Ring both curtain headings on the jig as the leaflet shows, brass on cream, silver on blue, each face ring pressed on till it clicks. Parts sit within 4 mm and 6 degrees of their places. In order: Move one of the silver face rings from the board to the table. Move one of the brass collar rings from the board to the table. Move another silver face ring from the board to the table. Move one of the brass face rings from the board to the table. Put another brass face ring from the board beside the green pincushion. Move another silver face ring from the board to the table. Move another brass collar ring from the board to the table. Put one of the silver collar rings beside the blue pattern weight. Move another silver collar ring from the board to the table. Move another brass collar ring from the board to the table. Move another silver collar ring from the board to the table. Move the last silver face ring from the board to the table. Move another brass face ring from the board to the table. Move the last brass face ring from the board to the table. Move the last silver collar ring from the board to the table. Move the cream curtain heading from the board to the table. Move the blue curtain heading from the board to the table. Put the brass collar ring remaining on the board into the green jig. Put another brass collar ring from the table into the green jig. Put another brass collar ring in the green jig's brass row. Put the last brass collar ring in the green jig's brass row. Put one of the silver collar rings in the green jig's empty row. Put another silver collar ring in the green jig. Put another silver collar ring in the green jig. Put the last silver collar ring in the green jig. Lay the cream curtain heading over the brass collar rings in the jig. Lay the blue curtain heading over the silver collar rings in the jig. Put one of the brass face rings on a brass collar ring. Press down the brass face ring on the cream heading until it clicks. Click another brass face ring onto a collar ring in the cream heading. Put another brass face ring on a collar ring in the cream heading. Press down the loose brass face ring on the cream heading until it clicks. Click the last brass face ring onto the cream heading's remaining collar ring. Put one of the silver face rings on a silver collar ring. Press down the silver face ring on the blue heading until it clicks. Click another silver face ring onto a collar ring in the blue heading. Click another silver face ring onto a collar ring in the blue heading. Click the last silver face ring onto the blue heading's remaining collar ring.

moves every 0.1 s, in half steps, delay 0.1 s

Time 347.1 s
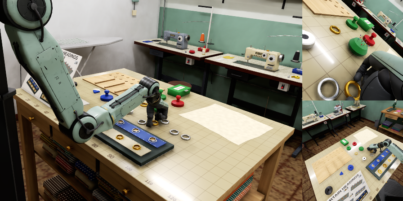C522 R514651546500600500547500588022t522527628i523585629m508552587r486549578e447611455

Rm500500496r500500496
Rm500500496r500500497
Ri500496499m500500496r500500497
Rm500500496r500501497
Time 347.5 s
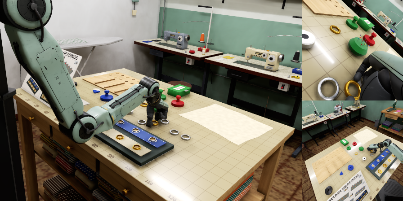C522 R514651546500600500547499588022t522527629i523585630m508552583r486549574e447611455

R498498499
R498464499m500501497r500501498
R500426497
R491408486500506500500r500501498
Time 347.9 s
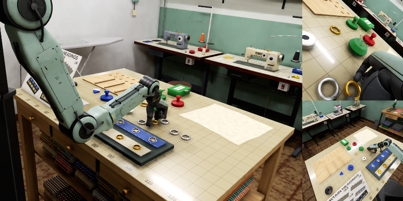C522 R514646546500600500547500588022t522527629i523584630m508553579r486550571e448611456

R478410469499512502500
R460438443499522502500
R443472422497530500500
R436492411497534500500
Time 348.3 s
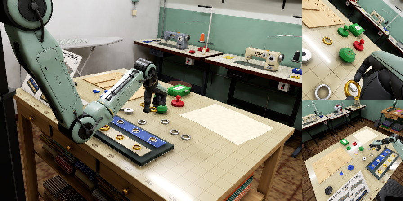C522 R506630534501600500560499580022t522527629i523584630m508553578r486551569e441614450

R435498409499536502500
R435500409499536502500
R434502410499534502500
R434506410497534500500
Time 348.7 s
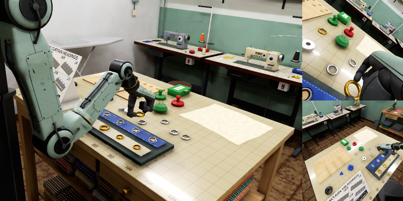C522 R493629517501600501578499563022t522527629i523584630m508553578r486551569e425618433

R437508413497534500500
R446510424499530502500
R457512439498524503500
R477508466496514502500
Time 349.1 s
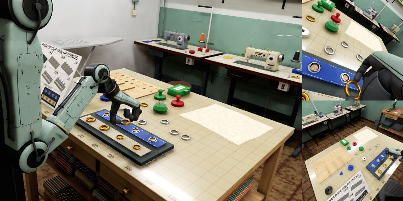C522 R480631499501600501590499543022t522527629i523584630m508553578r486551569e414617417

R493502490
hold
hold
R500524497m500500502r500500502
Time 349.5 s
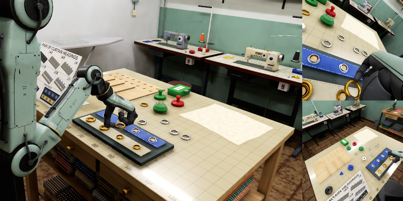C522 R478632496500600500592500539022t522527629i523584630m508553578r486551569e414617416

R500546497t500503499m500500504r500499503
R498548499m500500505r500499504
R498540499r500499504
R500528500m500500503
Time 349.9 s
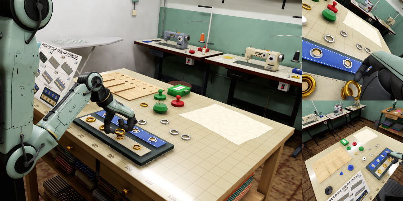C522 R478641496500600499592501539022t522527629i523584630m508553582r486550573e411616412

R500520500
R500516500
R500514500
R500518500
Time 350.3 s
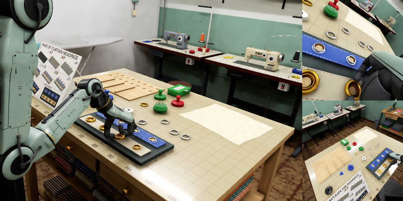C522 R478644496500600500592500539022t522528628i523585629m508553584r486549575e411616411

R500518500t500504499i501495500m500500499
R498510499
R498500499
R500500500t500505499i500493499m500500499r500500499
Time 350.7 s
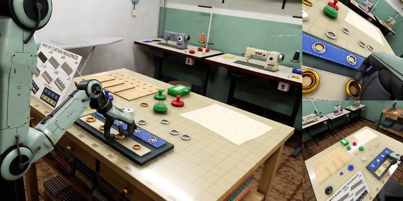C522 R478644496500600500592500539022t522528628i523585629m508553584r486549575e410616410

hold
hold
hold
R500500500t500507498i501492498m500500499r500500499
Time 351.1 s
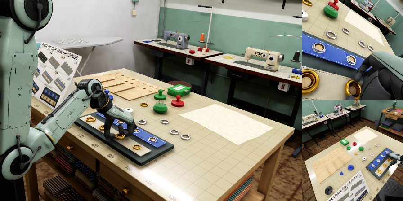C522 R478644496500600500592500539021t522528628i523584630m508553583r486549574e411616410

hold
hold
Rt501508497i502491497m500500498r500501499
R500500500
Rt501510498i502490497r500501498
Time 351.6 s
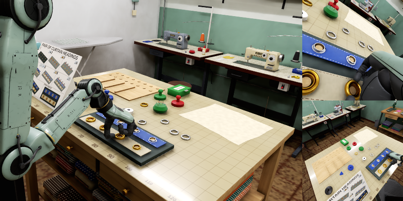C522 R478644496500600499592500539021t523528628i523584630m508553581r486550572e411616411

hold
Rt500511497i501488496m500500499
Rr500500499
Rt500505498i501494498
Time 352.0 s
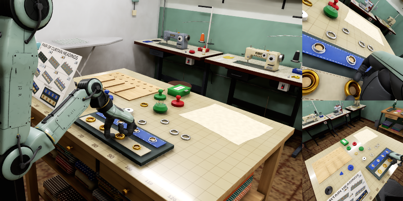C522 R478644496500600499592500539021t523528629i523584630m508553580r486550571e411616411

R500502500t501500500i501500500m500500501r500500501
Rt500499500i500501500r500500501
Ri500501500
Rt500498500i500501500
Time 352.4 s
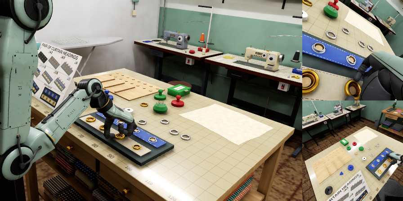C522 R478644496500600500592500539023t523527629i523585630m508553581r486550571e411616411

R500502500t500498500i500502500
Rt500498500
hold
R500498500i500501500
R500494500
R500492500m500500502r500499502
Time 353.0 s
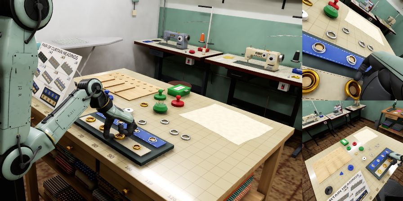C522 R478644496500600499592500539026t523525629i523587630m508553581r486550571e411616411

Rm500499505r500499505
Ri499500501m500499506r500499506
Rm500500506r500499505
Rt499501500m500500504r500499504
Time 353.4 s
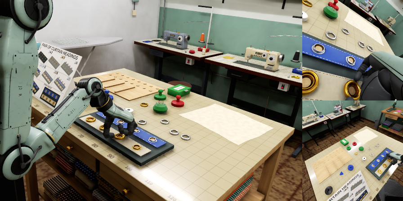C522 R478643496500600499592500539026t523525629i522588630m508552587r486549577e411616411

Rt499504500i500497500
Rt500505500i501495500
Rt500505500i500495500
Rt500499500i500499500
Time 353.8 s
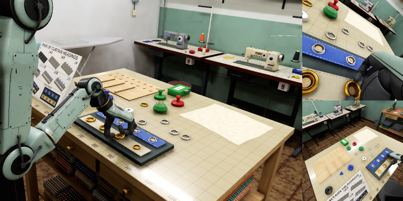C522 R478643496500600499592500539021t522528629i522584631m508552589r486548580e411616411

Rt501505498i501494498m500500499r500500498
Rt501511496i502488495m500500496r500500496
Rt502516494i503485493
Rm500500496r500500496
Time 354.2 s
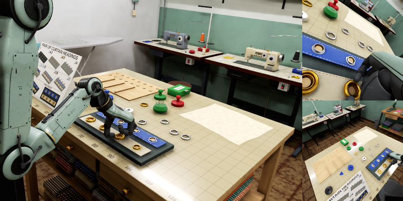C522 R478643496500600499592500539021t522528629i523584631m508552586r486548576e411616411

Rt502517494i503483493m500500496r500500497
Rt501517494m500500496r500500497
Rm500500496r500501497
Rm500500496r500501497
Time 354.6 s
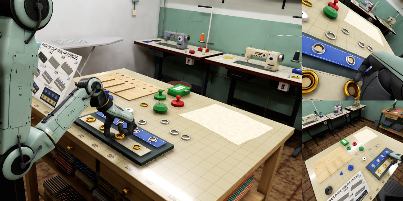C522 R478643496500600499592500539021t522528629i523584631m508552581r486549572e411616411

hold
Rm500501497r500501497
R500504500
R500510500
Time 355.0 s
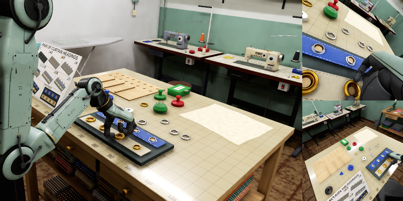C522 R478643496500600500592500539022t522528629i523584631m508553577r486550569e411616411

R500516500m500501499r500502498
R500522500
R500516500
R500506500
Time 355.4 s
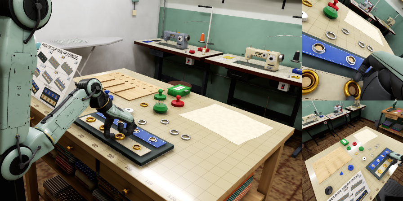C522 R478644496500600500592500539022t522528628i523584630m508554576r486552567e411616411

R502502501
hold
R500502500
hold
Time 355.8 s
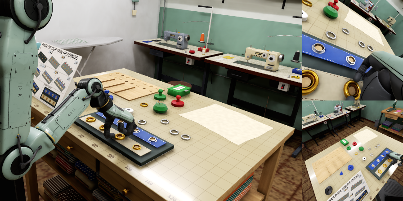C522 R478643496500600499592500539022t522528629i523584631m508554576r486552567e411616411

Rt502516495i503484494
Rt501508498i501492498
Rt500500499i499500500
R500500500t500499500i499501500
hold
